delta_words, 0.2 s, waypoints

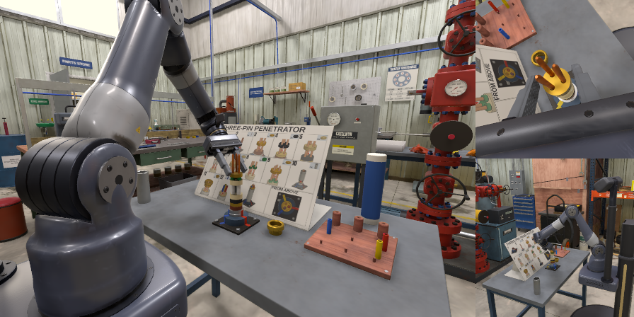R -7 150 636, 44 71 -56, -79 1 -61, 47. Base. Camera 319, 0 18 98, 100 1 0

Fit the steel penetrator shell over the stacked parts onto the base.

R left 1 up 4 tipaway 0 B500500500
